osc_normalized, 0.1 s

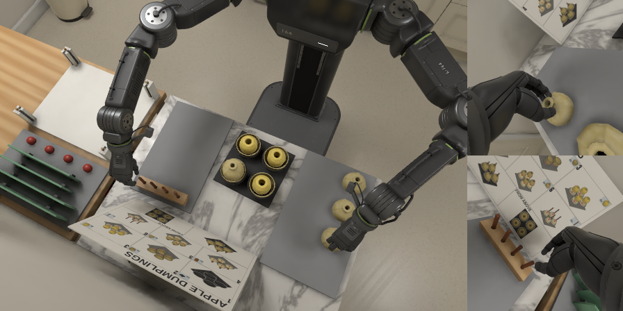R 716 -287 111, 0 0 -100, 94 35 0, 9, tips 13 24 104, 13 55 106, 6 36 62, -9 34 55, -18 33 50. L 616 304 58, 0 0 -100, -94 34 0, 19, tips 13 -22 105, 20 -53 106, 5 -55 105, -9 -34 55, -18 -33 49. Base. Camera 839 145 1017, -31 -20 -93, -44 90 -5

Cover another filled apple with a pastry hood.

[0.000, 0.000, 0.000, 0.000, 0.000, 0.000, 0.78, 0.000, 0.000, 0.000, 0.000, 0.000, 0.000, 0.000, 0.000, 0.000, 0.000, 0.000, 0.000, 0.000, 0.000, 0.000, -0.003, -0.023, 0.082, 0.000, 0.000, 0.000, 0.91, 0.000, 0.000, 0.000, 0.001, 0.007, -0.003, 0.000, 0.010, -0.004, 0.000, 0.000, 0.000, 0.000, 0.000, 0.000, 0.000, 0.000, 0.000]
